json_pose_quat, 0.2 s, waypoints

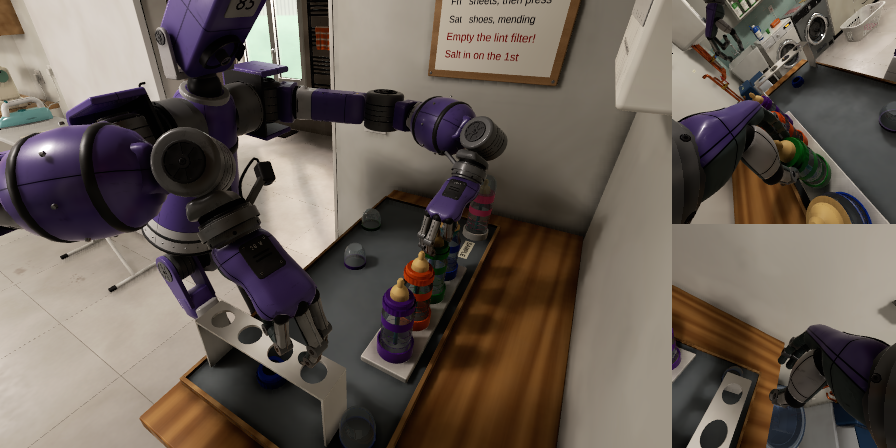R 528 -317 1141, 1 0 -100, 99 -17 0, 42, tips 15 18 124, 24 75 125, 7 75 125, -10 40 66. L 572 94 1048, 0 0 -100, 18 98 0, 48, tips 15 -15 124, 24 -78 125, 6 -78 125, -11 -43 56. Base. Camera 733 -527 1477, -47 71 -53, 84 54 -2
{"right": {"position": [0.528, -0.317, 1.141], "rotation": [0.000, 0.765, 0.644, 0.004], "gripper": 0.042, "thumb": [0.015, 0.018, 0.124], "index": [0.024, 0.075, 0.125], "middle": [0.007, 0.075, 0.125], "ring": [-0.010, 0.040, 0.066]}, "left": {"position": [0.572, 0.094, 1.048], "rotation": [0.001, 0.091, 0.996, 0.001], "gripper": 0.048, "thumb": [0.015, -0.015, 0.124], "index": [0.024, -0.078, 0.125], "middle": [0.006, -0.078, 0.125], "ring": [-0.011, -0.043, 0.056]}, "base": [0.000, 0.000, 0.000]}

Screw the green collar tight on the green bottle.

{"right": {"position": [0.527, -0.316, 1.141], "middle": [0.007, 0.076, 0.125]}, "left": {"position": [0.571, 0.094, 1.047], "rotation": [0.001, -0.118, 0.993, 0.001], "gripper": 0.054, "thumb": [0.015, -0.010, 0.124], "index": [0.024, -0.083, 0.125], "middle": [0.006, -0.083, 0.125], "ring": [-0.011, -0.042, 0.057]}}
